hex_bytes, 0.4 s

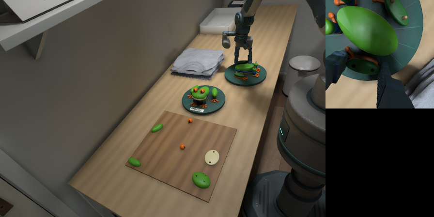R 321 689 1094, -8 100 0, -99 -8 15, 59. Base. Camera 748, -12 66 74, 98 18 0

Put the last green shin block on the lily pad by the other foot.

7F77EE87C800800800675800800800
